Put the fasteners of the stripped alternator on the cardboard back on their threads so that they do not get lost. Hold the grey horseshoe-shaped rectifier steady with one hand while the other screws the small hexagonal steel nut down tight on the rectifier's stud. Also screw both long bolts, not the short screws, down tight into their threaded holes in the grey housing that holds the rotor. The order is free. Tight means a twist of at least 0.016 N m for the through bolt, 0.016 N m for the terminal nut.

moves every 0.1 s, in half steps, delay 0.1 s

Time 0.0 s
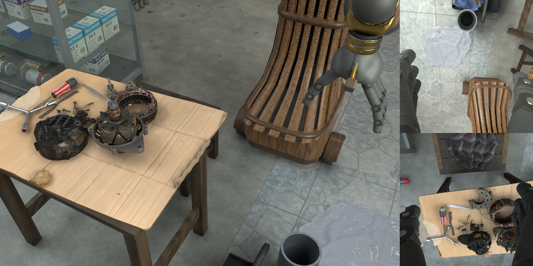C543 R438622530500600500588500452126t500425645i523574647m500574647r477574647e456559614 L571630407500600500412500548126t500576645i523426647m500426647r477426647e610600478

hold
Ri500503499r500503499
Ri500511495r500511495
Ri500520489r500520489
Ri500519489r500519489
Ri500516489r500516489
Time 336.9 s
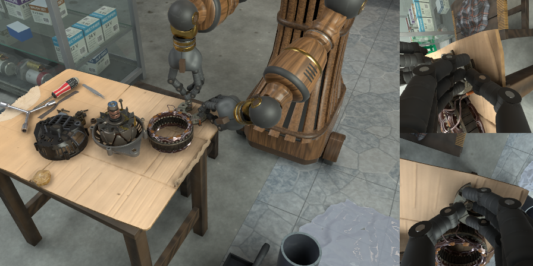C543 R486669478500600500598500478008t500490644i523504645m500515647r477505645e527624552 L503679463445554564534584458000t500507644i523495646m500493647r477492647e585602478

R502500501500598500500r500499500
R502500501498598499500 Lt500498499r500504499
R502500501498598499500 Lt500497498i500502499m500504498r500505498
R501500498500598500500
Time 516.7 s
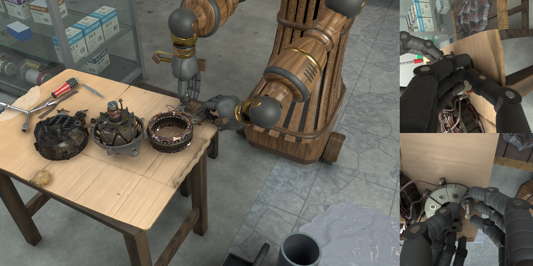C543 R486675478500600500525500597022t500482645i523514646m500521647r477513645e527624553 L503679463445554564534584458000t500507644i523496646m500493647r477492648e585602478

R500500500500498500500
R500500500500466500500t500499500
R500500500500426500500i500501500r500501500
R502500501500406500500
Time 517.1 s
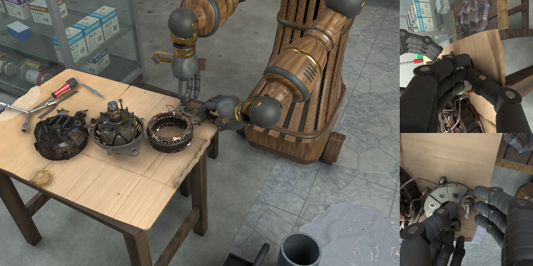C543 R486675478500600500514500599021t500480645i523518646m500519647r477518646e527624553 L503679463445554564534584458000t500507644i523496646m500493647r477492648e585602478

R502500501500402500500
R502498501500402500500
R502498501500402500500
R502500501500402500500
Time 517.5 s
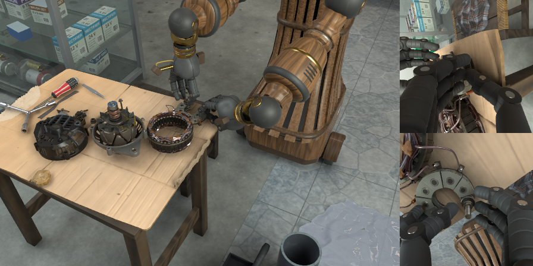C543 R486674478500600500444500583022t500479645i523519646m500519647r477519646e527624553 L503679463445554564534584458000t500507644i523496646m500493647r477492648e585602478

R502500501500402500500
R499500502500402500500
R499500502499402502500
R499500502499402502500
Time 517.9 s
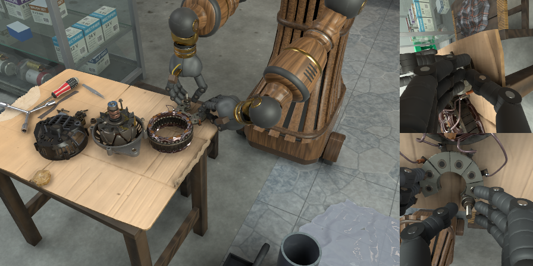C543 R487674478500600500402500522022t500479645i523519646m500519647r477519646e527624553 L503679463445554564534584458000t500507644i523496646m500493647r477492648e585602478

R501500503500402500500
R499500502502402501500
R499500502502402501500
R500500500500402500500
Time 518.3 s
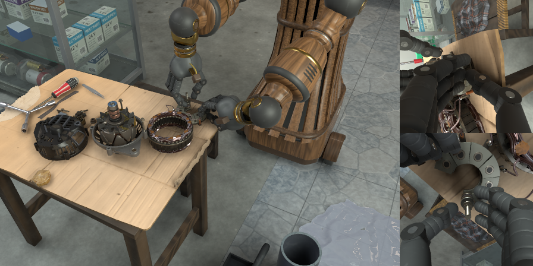C543 R486675478499600500414499449022t500479645i523519646m500519647r477519646e527624554 L503679463445554564534584458000t500507644i523496646m500493647r477492648e585602478

R499500502500400500500
R499500502500400500500
R499500502501402498500
R498500499500402500500
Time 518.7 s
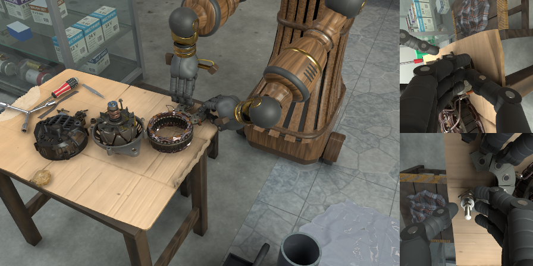C543 R486675479500600500473499404022t500479645i523519646m500519647r477519646e527624554 L503679463445554564534584458000t500507644i523496646m500493647r477492648e585602478

R498498499500402500500
R500498500500402500500
R498500499500402500500
R498500499500402500500
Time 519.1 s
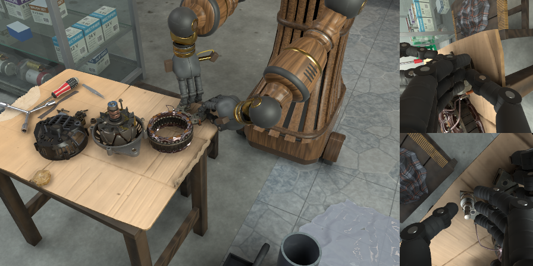C543 R486674479500600500547500412022t500479645i523519646m500519647r477519646e527624554 L503679463445554564534584458000t500507644i523496646m500493647r477492648e585602478

R499500497500402500500
R499500497500402500500
R501498498500402500500
R500498500499402502500
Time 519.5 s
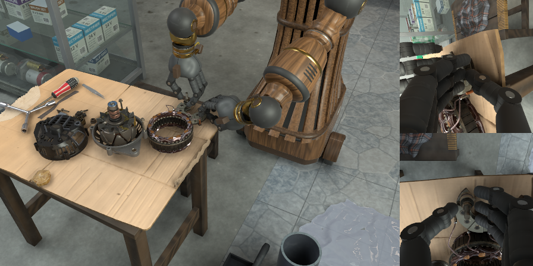C543 R486675478500600500595500468022t500479645i523519646m500519647r477519646e526624553 L503679463445554564534584458000t500507644i523496646m500493647r477492648e585602478

R499500497499414502500
R501500498500452500500
R500498500500486500500
hold
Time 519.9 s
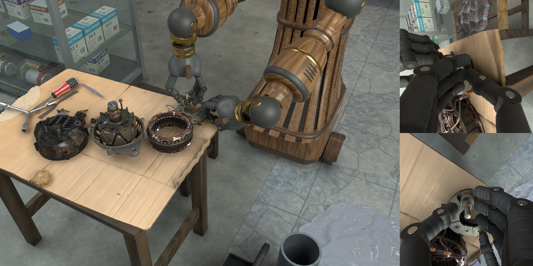C543 R486675478500600500597500526022t500479645i523519646m500519647r477519646e526624553 L503679463445554564534584458000t500507644i523496646m500493647r477492648e585602478

hold
Rt500505500i500495500m500495500r500495500
hold
Rt500505500i500495500m500495500r500495500
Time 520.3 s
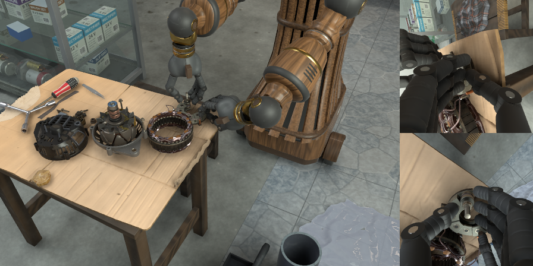C543 R486674478500600499596500526018t500481645i523517647m500517647r477517647e526624553 L503679463445554564534584458000t500507644i523496646m500493647r477492648e585602478

R500500500t500505500i500495500m500494500r500495500
Rt500505500i500495500m500499500r500495500
Rt500505500i500495500r500495500
Rt500500499i500495500r500495500
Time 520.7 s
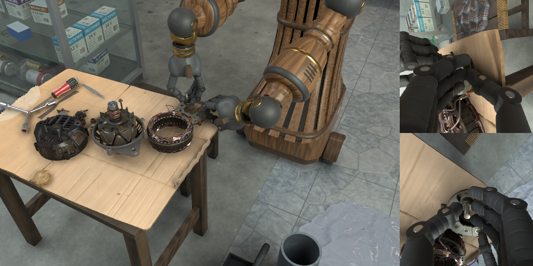C543 R486674478500600500596500526010t500486645i523511647m500514647r477511647e526624553 L503679463445554564534584458000t500507644i523496646m500493647r477492648e585602478

Rt500500499i500495500r500495500
Rt500501499i500498500m500498499r500498500
Rt500505499i500500499m500497499r500500499
Rt500508498i500499499m500495499r500499499
Rt500510496i500498498m500494498r500498498
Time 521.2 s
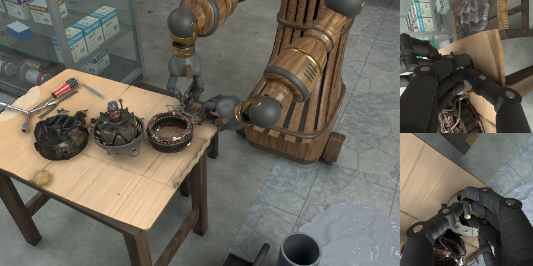C543 R486674478500600500596500526009t500487645i523507646m500514647r477507646e526624553 L503679463445554564534584458000t500507644i523496646m500493647r477492648e585602478

R500500500500512500500t500508497i500498499r500498499
R500500500500550500500m500493497
R502500501500584500500m500492497r500499500
R502500501500596500500
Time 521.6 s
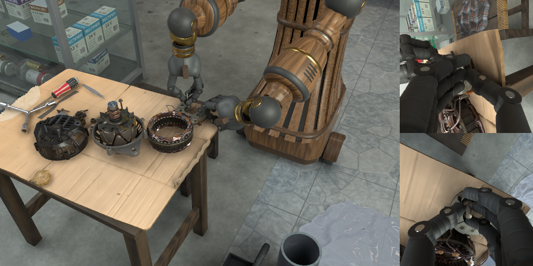C543 R486675478500600500600500500008t500489644i523505645m500515647r477505645e526624553 L503679463445554564534584458000t500507644i523496646m500493647r477492648e585602478

R502500501500598500500
R502500501500598500500
R502500501500598500500
R502500501500598500500
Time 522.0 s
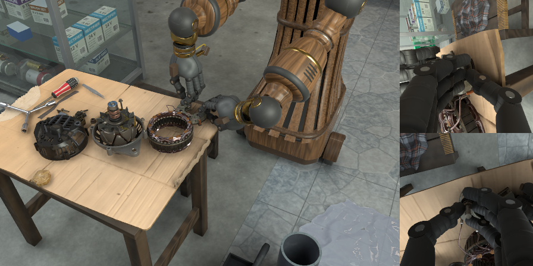C543 R486675479499600500573500432008t500489644i523505645m500515647r477504645e527624554 L503679463445554564534584458000t500507644i523496646m500493647r477492647e585602478

R500500500498598499500
R501500498498598499500
R501500498500598500500
R503500499500600500500
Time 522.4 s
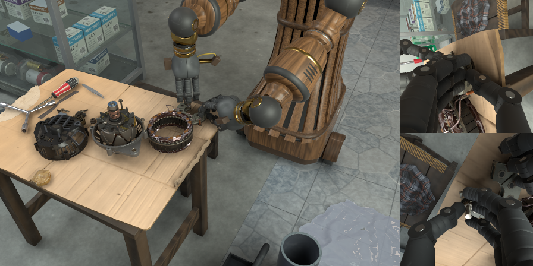C543 R486675479500600500506500400008t500489644i523505645m500515647r477504645e527624554 L503679463445554564534584458000t500507644i523496646m500493647r477492647e586602478

R503500499500600500500
R501500498500598500500
R501500498500598500500
R501500498498598499500
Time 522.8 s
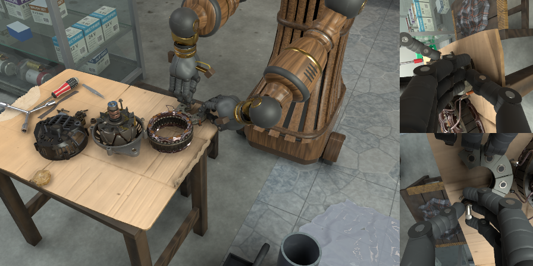C543 R487675479500600500436500423008t500489644i523505645m500515647r477504645e528624553 L503679463445554564534584458000t500507644i523496646m500493647r477492647e586602478

R498500499498598499500
R498500499500598500500
R499500497500598500500
R501500498500598500500
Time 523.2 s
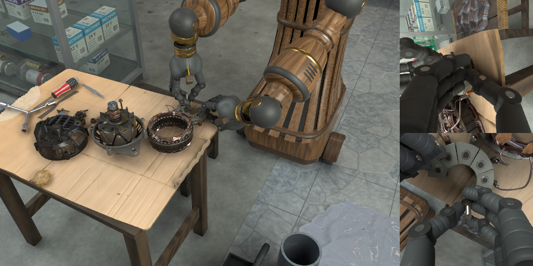C543 R487675478500600500401500488008t500489644i523505645m500515647r477504645e527624553 L503679463445554564534584458000t500507644i523496646m500493647r477492647e586602478

R500500500500598500500
R498500499500598500500
R498500499500600500500
R497500501500600500500
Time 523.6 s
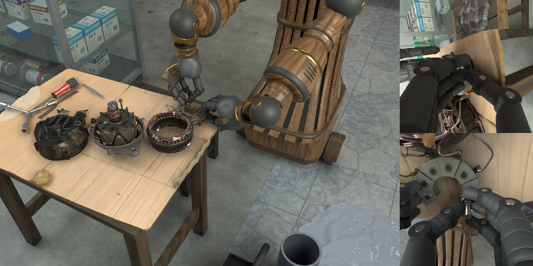C543 R487675478500600500420500560008t500489644i523505645m500515647r477504645e527624553 L503679463445554564534584458000t500507644i523496646m500493647r477492647e586602478

R497500501500598500500
R497500501500598500500
R499500502500598500500
R499500502500598500500
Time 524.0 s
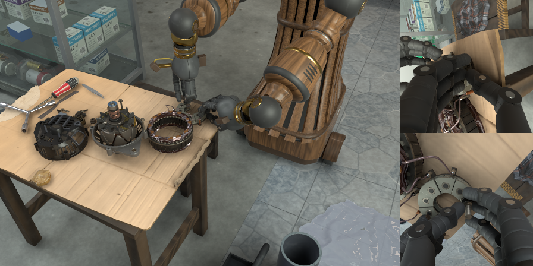C543 R486675478500600500483500599008t500489644i523505645m500515647r477504645e527624553 L503679463445554564534584458000t500507644i523496646m500493647r477492648e585602478

R499500502500572500500
R500500500500532500500
R500500500
hold
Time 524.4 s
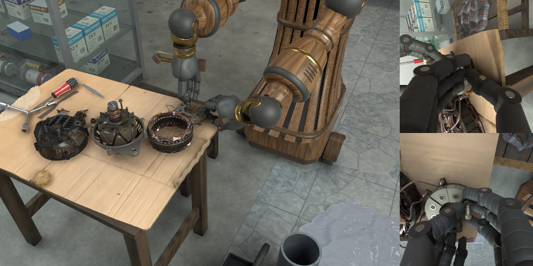C543 R486675478499600500526500597008t500489644i523505645m500515647r477504645e527624553 L503679463445554564534584458000t500507644i523496646m500493647r477492648e585602478

Rt500506498
Rt500503499m500496499
Rt500499500m500501500
Rt500498500i500502500m500502500r500502500
Rt500497500i500504500m500503500r500504500
Rt500496500i500505500m500504500r500505500
Rt500493500i500510501m500506500r500511501
